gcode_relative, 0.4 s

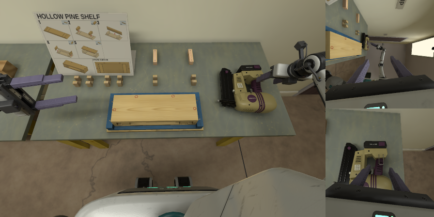R 586 -506 132, 38 -7 -92, -15 -99 2, 70. L 418 303 339, 21 -98 -7, 20 -2 98, 81. Base. Camera 174 19 738, 41 -2 -91, -2 -100 1

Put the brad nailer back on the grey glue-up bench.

M2
